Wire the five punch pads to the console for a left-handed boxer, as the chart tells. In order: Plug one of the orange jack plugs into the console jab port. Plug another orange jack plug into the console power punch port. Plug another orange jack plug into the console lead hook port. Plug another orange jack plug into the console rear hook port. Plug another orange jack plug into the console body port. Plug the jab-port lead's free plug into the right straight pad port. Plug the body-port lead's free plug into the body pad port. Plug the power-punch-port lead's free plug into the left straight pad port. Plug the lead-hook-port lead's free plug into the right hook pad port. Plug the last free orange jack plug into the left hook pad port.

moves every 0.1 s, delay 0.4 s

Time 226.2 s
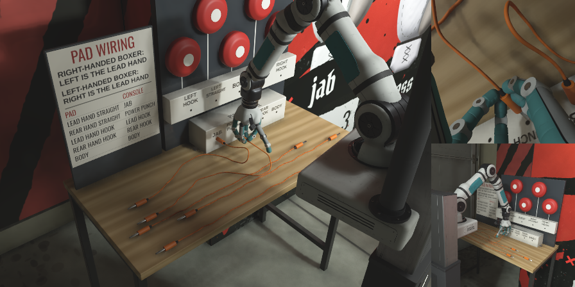C534 R534726588497600503437495577087t500381627i511496646m513513646r487512646l488496647e571582535

R499500502510500509500
R499500502511500509500
R498500504511500508500
R497500504509500507500
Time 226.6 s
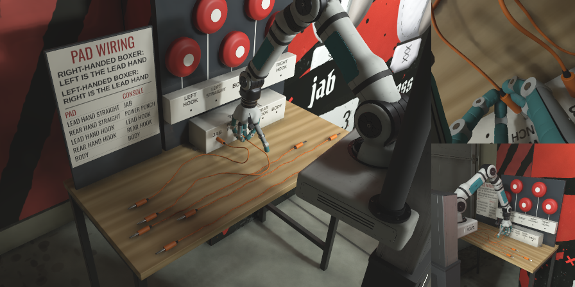C534 R532726590492599510438487577087t500381627i511496646m513513646r487512646l488496647e571581534

R499501503506500505500m498504501r503504501l500501500
R501501501i501501500m496507501r505508502l500503500
R501500499i501502501m494509502r508510503l500504500
Rm492509501r509509502l501502500
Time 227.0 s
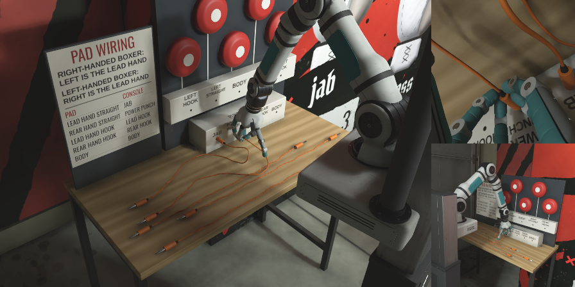C534 R531727591480595524440469574086t500381627i511495646m513512646r487511645l488495647e572579533

Rm490507500r510507500l501500500
Ri499499500m488504498r512504498l500498500
Ri507497500m495509499r505509499l493496500
Rm498511499r503511499
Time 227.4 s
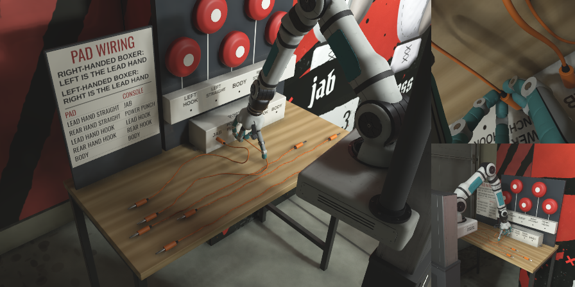C534 R531727591479594526441466573092t500381627i512497647m513517648r487517649l488498647e573579533

Ri507497500r502511499l493497500
Rm501509499r500510499
Rm506506501r496507501
R501500499m509500501r492501502
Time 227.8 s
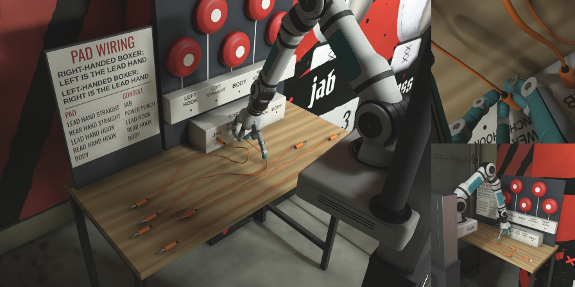C534 R531727591479594526441466573097t500381627i516495647m513522648r486521649l485495646e573579533

Ri500500499m506495501r492494502
Rm501494500r497493500
Rm498497499r502496498
Rr503499497
